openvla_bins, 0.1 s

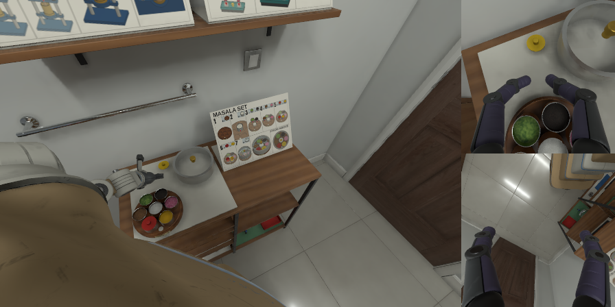R 492 231 185, 0 65 76, -84 -42 36, 126, tips 0 -74 146, 0 74 147. L -331 94 772, -4 3 100, 100 -4 4, 21, tips 0 19 146, 0 -19 146. Base. Head 33 49. Camera 758, 0 -65 -76

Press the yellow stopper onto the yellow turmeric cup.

128 128 128 128 128 128 255 128 128 128 128 128 128 126 114 140 129 132 132 43 128 128 128 128 128 128 128 128 128 128 128
